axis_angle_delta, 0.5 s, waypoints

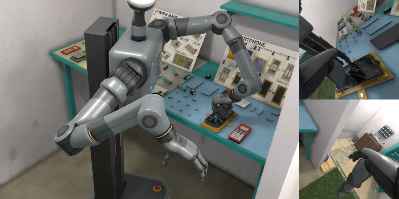R 353 -494 254, 0 0 -100, 100 0 0, 96, tips 17 -13 122, 29 106 123, 6 107 125, -18 107 121. L 444 113 45, 0 0 -100, 95 -30 -1, 31, tips 15 -14 124, 26 -79 125, 6 -45 63, -14 -43 56. Base. Camera 424 -1248 1026, -20 80 -57, 97 25 2

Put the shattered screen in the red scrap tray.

right position: 0.1 0.0 0.0; thumb: 0.0 0.0 0.0
left position: 0.0 0.0 1.5; rotation: -0.03 -0.21 -0.98 0.4; gripper: 1.6; thumb: 0.4 -2.7 -0.6; index: -0.2 2.6 -0.6; middle: 0.0 0.0 0.0; ring: 0.0 0.0 0.0
base: 0.0 0.0 -0.1
